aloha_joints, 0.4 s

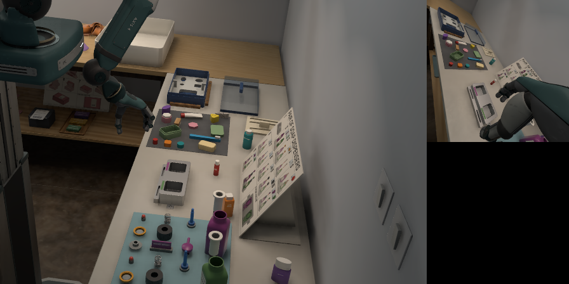R joints -32 66 147 -70 0, 288 163 252, 0 0 -100, 84 54 0, 69, tips 15 6 124, 21 90 126, 4 90 125. Torso joints 971. Base. Camera 574 -1172 1026, -2 86 -51, 99 8 10
[-0.567, 1.149, 2.560, -1.214, 0.001, 0.72, 0.015, 0.006, 0.124, 0.021, 0.090, 0.126, 0.004, 0.090, 0.125, 0.971, 0.000, 0.000, 0.000]

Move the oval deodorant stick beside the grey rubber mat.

[-0.360, 1.097, 2.489, -1.091, -0.001, 0.60, 0.015, 0.015, 0.124, 0.021, 0.084, 0.126, 0.004, 0.085, 0.125, 0.971, 0.000, 0.000, 0.000]
